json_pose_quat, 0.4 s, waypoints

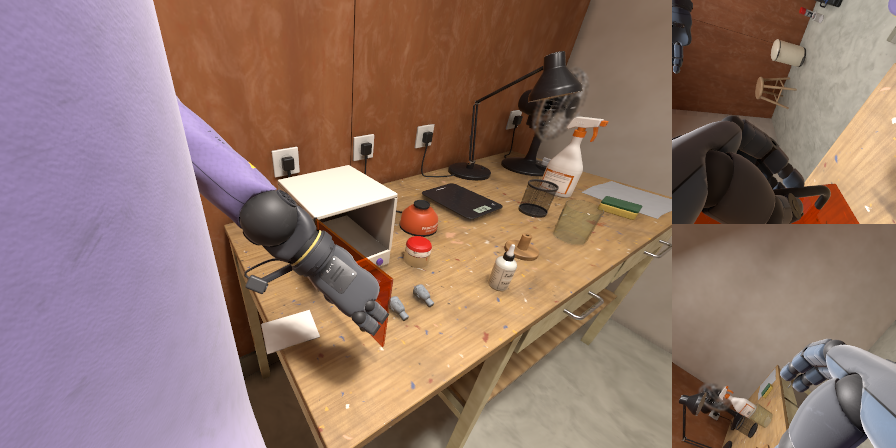R 445 -76 312, 48 88 0, 87 -48 -12, 83, tips 17 -11 104, 26 92 107, 7 92 107. L 370 314 133, 55 11 -83, -20 98 0, 0, tips 16 -30 105, 26 -46 106, 7 -46 106. Camera 184 78 475, 42 74 -53, 87 -50 0
{"right": {"position": [0.445, -0.076, 0.312], "rotation": [0.395, -0.628, -0.323, -0.587], "gripper": 0.083, "thumb": [0.017, -0.011, 0.104], "index": [0.026, 0.092, 0.107], "middle": [0.007, 0.092, 0.107]}, "left": {"position": [0.370, 0.314, 0.133], "rotation": [0.291, -0.099, 0.951, 0.029], "gripper": 0.000, "thumb": [0.016, -0.030, 0.105], "index": [0.026, -0.046, 0.106], "middle": [0.007, -0.046, 0.106]}}

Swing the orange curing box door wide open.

{"right": {"rotation": [0.394, -0.628, -0.323, -0.588]}, "left": {"position": [0.321, 0.327, 0.133], "rotation": [0.291, 0.000, 0.957, 0.001], "thumb": [0.019, -0.041, 0.102], "index": [0.026, -0.037, 0.102], "middle": [0.007, -0.042, 0.104]}}
